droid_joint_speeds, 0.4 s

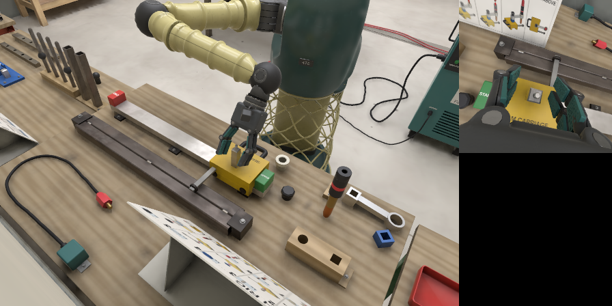R joints 103 37 82 111 63 86 92, 806 -100 985, 58 -17 -80, -29 -96 0, 64. Torso joints 555. Base. Camera 1385 93 1611, -66 -24 -71, -35 94 1

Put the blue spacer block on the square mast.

[0.02, 0.01, 0.05, 0.03, 0.03, 0.05, 0.00, 0.42, -0.001, 0.000, 0.000, 0.000]
